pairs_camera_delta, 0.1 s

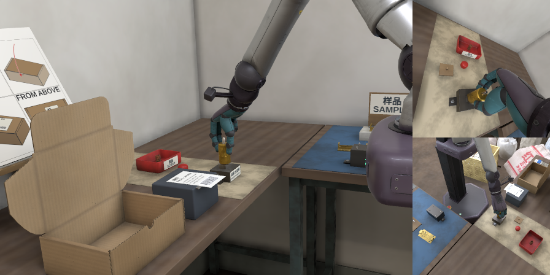R 47 29 1254, 5 97 25, -50 -19 84, 24, tips 13 24 124, 23 63 125, 5 63 125, -10 42 56, -22 41 51. Base. Camera 431, -6 -97 -25

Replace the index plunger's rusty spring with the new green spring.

position x=+0 y=+1 z=-3 rotation rx=+2.1 ry=+34.4 rz=+8.4 grip=-15 thumb thumb_x=+7 thumb_y=+30 thumb_z=-10 index index_x=-2 index_y=-14 index_z=-5 middle middle_x=+0 middle_y=-13 middle_z=-6 ring ring_x=+0 ring_y=+1 ring_z=-1 little little_x=+0 little_y=+1 little_z=+0 | base forward=+0 left=+0 turn_left=+0.0
